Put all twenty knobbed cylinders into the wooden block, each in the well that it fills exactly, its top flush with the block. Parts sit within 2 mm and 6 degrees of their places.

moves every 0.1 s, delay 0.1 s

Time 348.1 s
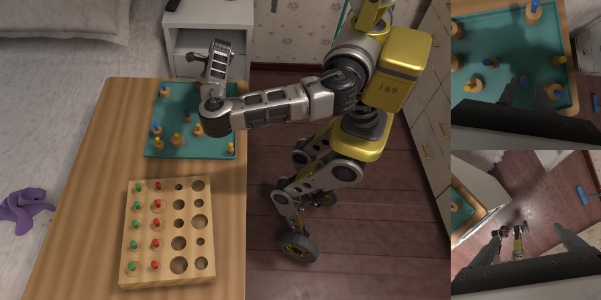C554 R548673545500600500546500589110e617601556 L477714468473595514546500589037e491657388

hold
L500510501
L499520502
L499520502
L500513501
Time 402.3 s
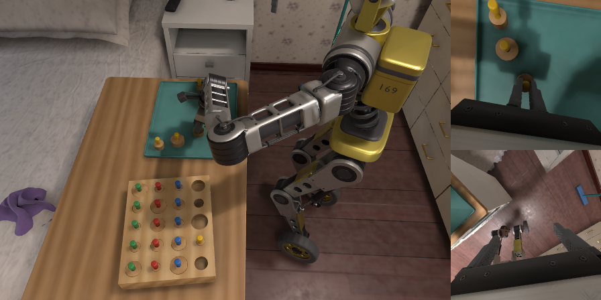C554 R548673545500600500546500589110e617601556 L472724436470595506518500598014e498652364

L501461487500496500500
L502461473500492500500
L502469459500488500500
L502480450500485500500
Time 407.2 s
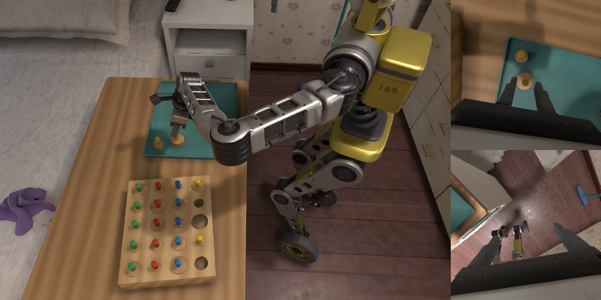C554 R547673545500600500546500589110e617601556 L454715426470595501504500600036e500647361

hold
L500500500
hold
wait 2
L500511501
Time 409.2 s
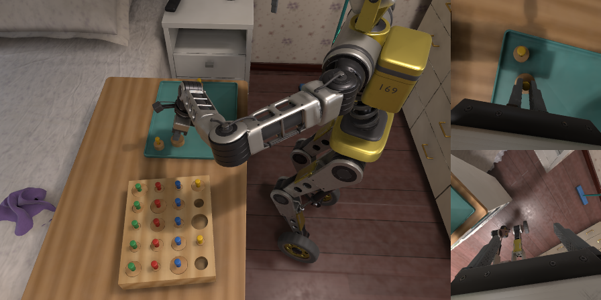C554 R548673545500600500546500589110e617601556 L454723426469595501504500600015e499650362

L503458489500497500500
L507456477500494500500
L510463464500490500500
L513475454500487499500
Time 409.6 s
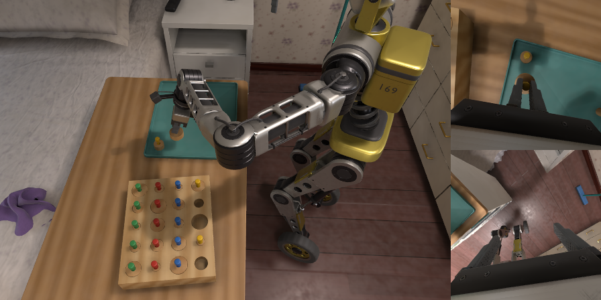C554 R547673545500600500546500589110e617601556 L455708421468595500500500600015e502646356

L515485448500485499500
L516491446500484500500
L517496445500484500500
L516499444499484500500
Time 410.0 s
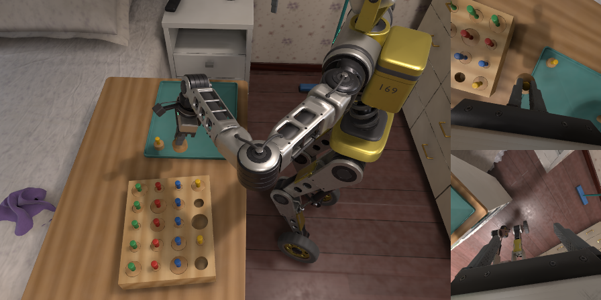C554 R547673545500600500546500589110e617601556 L461700400469595494479499598015e515645342

L516501444499484499500
L517501445500484499500
L517500445500485500500e543506482
L516501445499485500500e542508484
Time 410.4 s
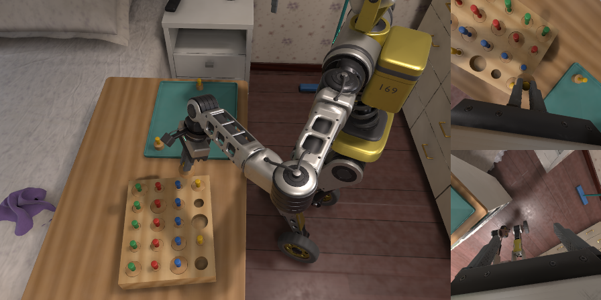C554 R547673545500600500546500589110e617601556 L468700377472595487457500590015e532646330

L516504446499484500500
L516507448500485500500
L513515458500488500500
L509520471500492500500
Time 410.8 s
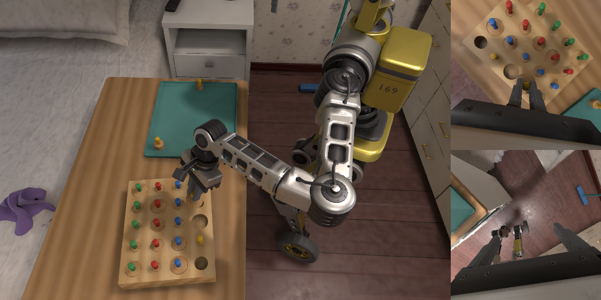C554 R547673545500600500546500589110e617601556 L475701354476595481438500578015e549648325

L504517485499496500500
L502510495
L500504500
hold
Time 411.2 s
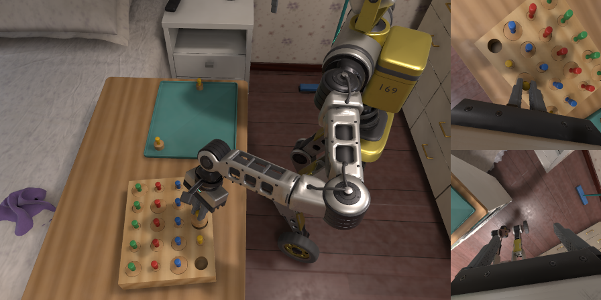C554 R548673545500600500546500589110e617601556 L478708346477595479432500574015e554648324

hold
hold
L500505501
L500509501
L500511500
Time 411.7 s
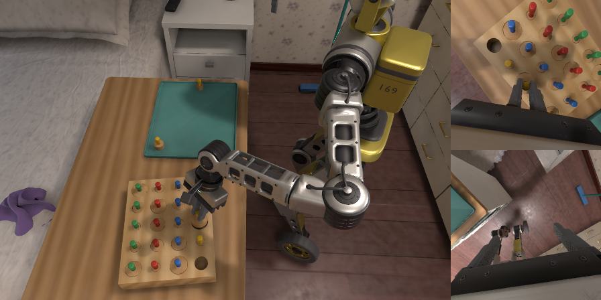C554 R548673545500600500546500589110e617601556 L478709346477595479432500574015e553648324

L499510500
L500511500
L500512500499500500500e497503501
L500510500
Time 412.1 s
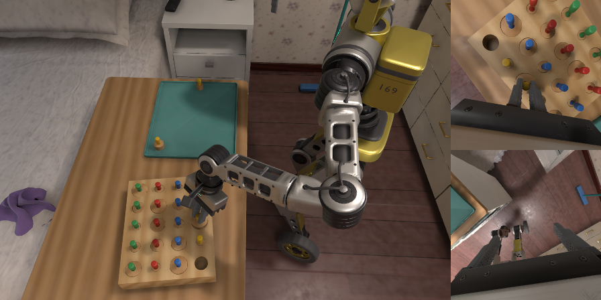C554 R548673545500600500546500589110e617601556 L478714346477595479432500574015e552648324

L500506501
L500503500
hold
hold
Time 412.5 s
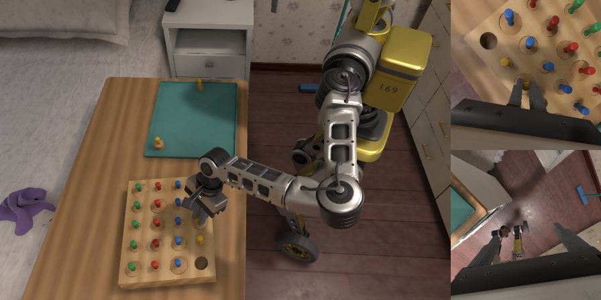C554 R548673545500600500546500589110e617601556 L477716346477595478432501574015e552648324

L501503500501500499522
hold
hold
hold
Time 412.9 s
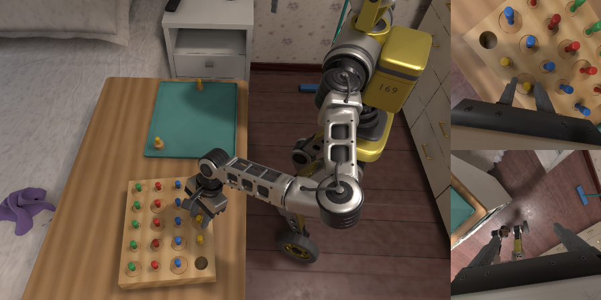C554 R548673545500600500546500589110e617601556 L478717346478595478432501573037e552648324

L500493501
L499480502
L493475512500503500500
L485480529500508500500
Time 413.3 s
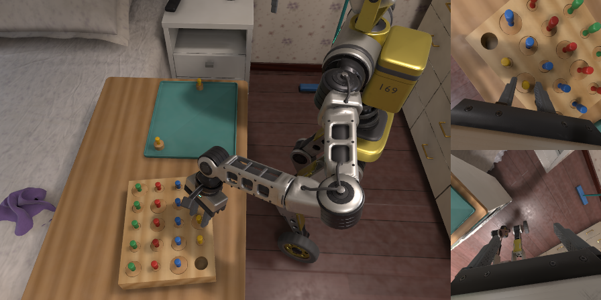C554 R547673545500600500546500589110e617601556 L477713346478595479432501574037e552648324

L477488542500512500500
L475495546500513500500
L475498547500513500500
L475500547500513500500
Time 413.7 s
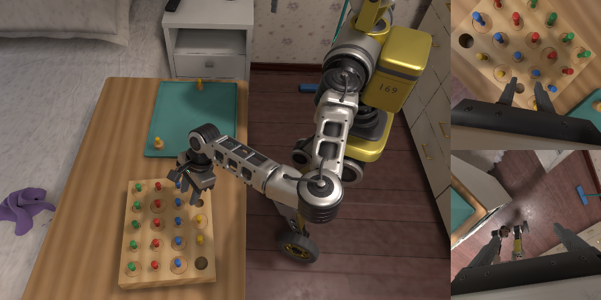C554 R547673545500600500546500589110e617601556 L469707362475595482444501583037e540647327

L474500547500513500500
L475500547501513500500
L475500547501513500500
Re501500500 L475500547500513501500e465495528
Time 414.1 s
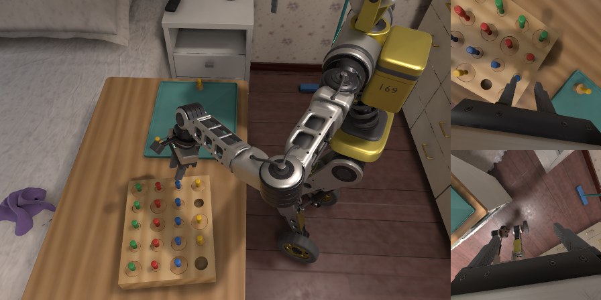C554 R547673545500600500546500589110e617601556 L459707382472595487461501592037e522646336

L475500548500513501500
L475499547501513501500
L476502547501513500500
L476504546500513500500
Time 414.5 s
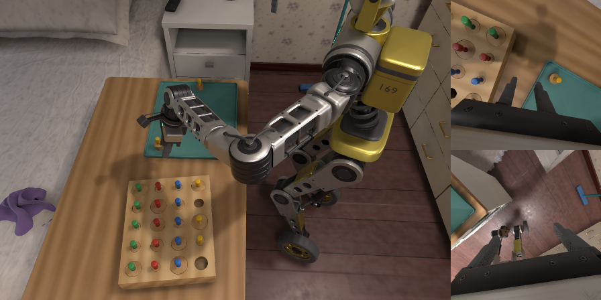C554 R548673545500600500546500589110e617601556 L448707402470595493479500598037e508644349

L479510541500512500500
L484518531500509500500
L490519518501505501500
L496513507
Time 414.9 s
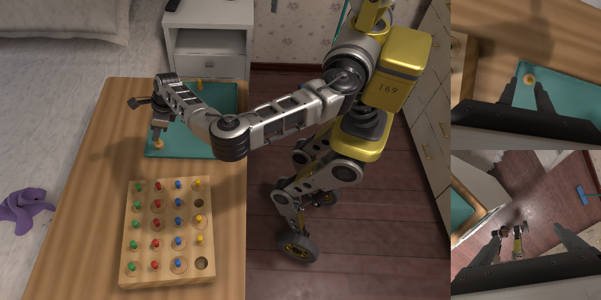C554 R547673545500600500546500589110e617601556 L439712419470595498496501600037e498645363

L500506501
L500502500500500500500
L500501499
hold
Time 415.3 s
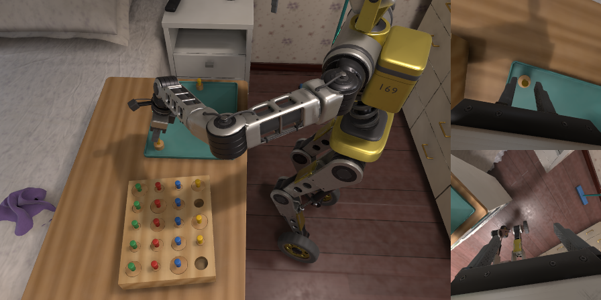C554 R548673545500600500546500589110e617601556 L438715421469595499497500600037e497647365

hold
hold
L501511501
L501521501
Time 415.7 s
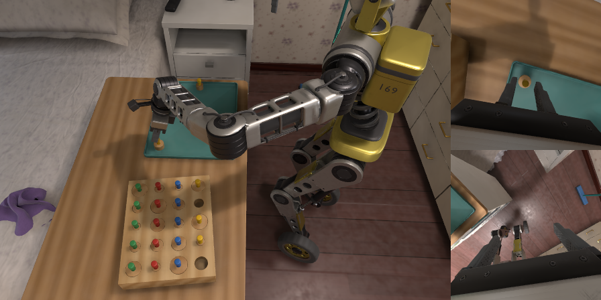C554 R548673545500600500546500589110e617601556 L438716421469595499497500600037e497647365

L501521500
L501513500
L501506500
L500502500
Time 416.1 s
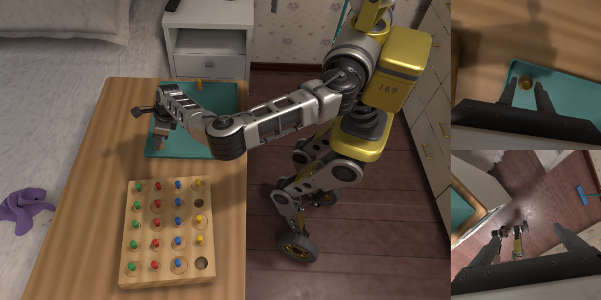C554 R548673545500600500546500589110e617601556 L439723421469595499497500600037e497650366

hold
hold
L500500500500500500464
hold
hold
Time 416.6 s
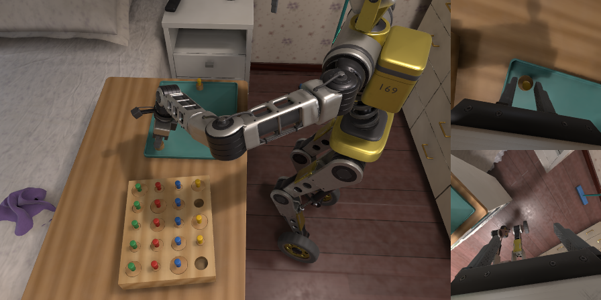C554 R548673545500600500546500589110e617601556 L439723421469595499497500600022e497650366

hold
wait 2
L500485500
L500469500
L500455500
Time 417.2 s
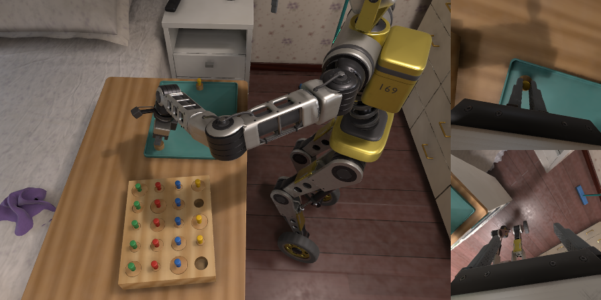C554 R547673545500600500546500589110e617601556 L439721421469595499497500600014e497649366

L502452495500499500500e504480493
L508460479500495500500
L515474461500490500500
L519488451500487499500
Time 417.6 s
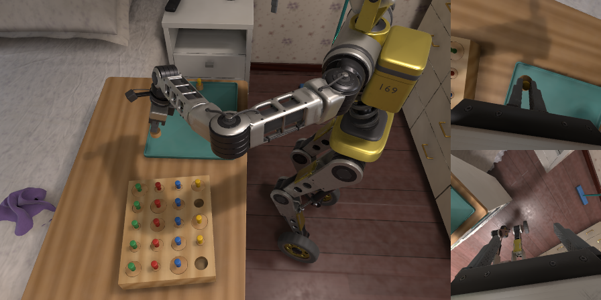C554 R547673545500600500546500589110e617601556 L440703418469595498495500600014e500642360

L520496448500486499500
L521500448499486500500
L521500448499486500500
L521500447500486499500
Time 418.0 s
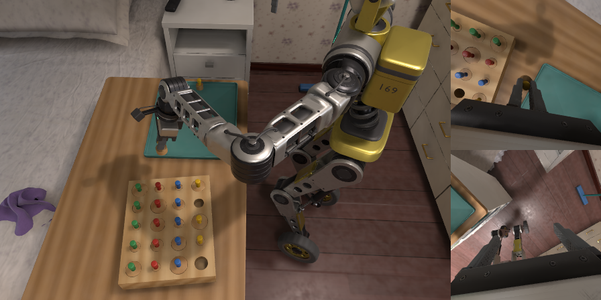C554 R547673545500600500546500589110e617601556 L449700396470595492475500597014e512643345

L521500447500486499500
L521501448500486500500
L521501448500486500500
L521500447500486500500
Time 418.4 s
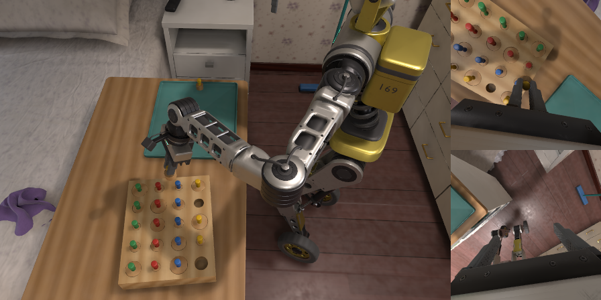C554 R548673545500600500546500589110e617601556 L457700374472595487456500590014e527646333

L521500447499487500500e537509486
L521500448499487500500
L521500448500486500500
L521500448500486499500
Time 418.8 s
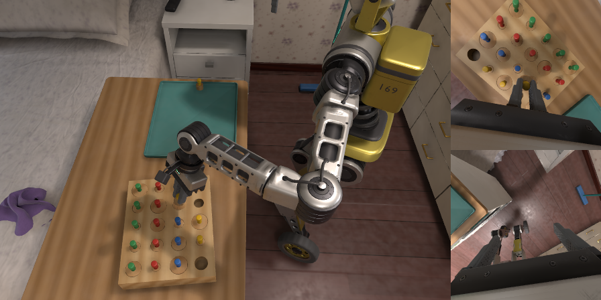C554 R548673545500600500546500589110e617601556 L466700351475595481439500579014e543649326

L521501448500486499500
L521503448500486500500e529505496
L521506450499487500500e525508498
L516514461499490500500
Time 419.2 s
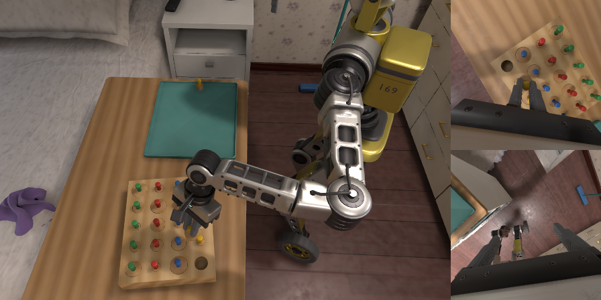C554 R548673545500600500546500589110e617601556 L475700329480595477424500565014e556650324

L510522475500493500500
L505519488
L502510496
L500504500
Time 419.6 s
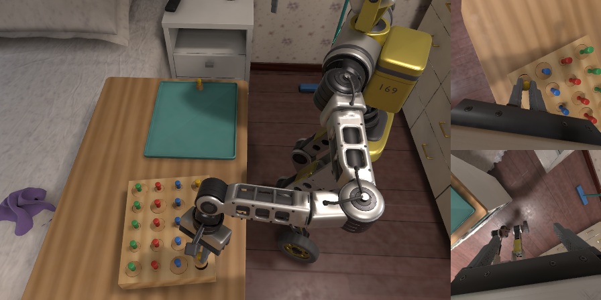C554 R547673545500600500546500589110e617601556 L480707317483595475417500556014e561652324

hold
hold
hold
L500504501
L500508502
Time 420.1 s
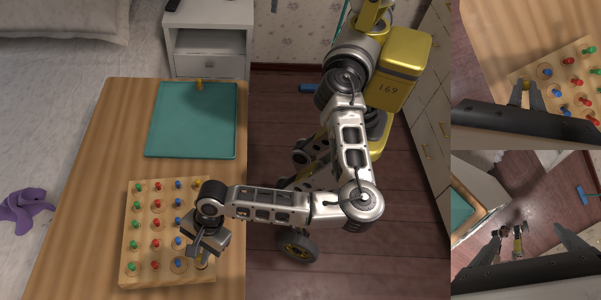C554 R548673545500600500546500589110e617601556 L480708317483595475417500556014e561652324

L500510502
L500510501
L500511500
L500513500e500502500
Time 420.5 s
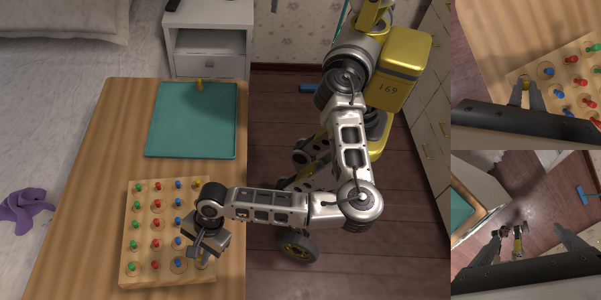C554 R548673545500600500546500589110e617601556 L480712318482595475417500556014e561652324

L500510500e500503500
L500507500e500502500
Le500500500
hold
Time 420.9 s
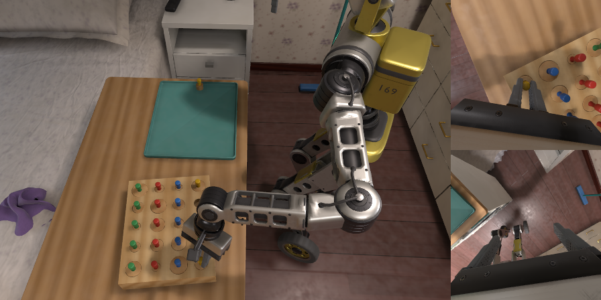C554 R548673545500600500546500589110e617601556 L480716318483595475417500556014e561652324

L500502500500500500500
hold
L500502500500500500522
hold
